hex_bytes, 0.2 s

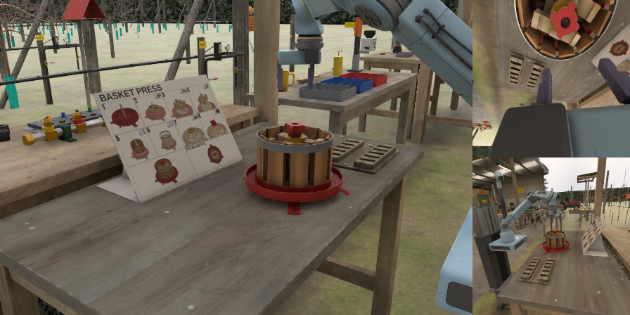R 183 179 1097, 0 100 0, -100 0 0, 66. Base. Camera 1256, 0 32 95, 100 1 0

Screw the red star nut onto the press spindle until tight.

done
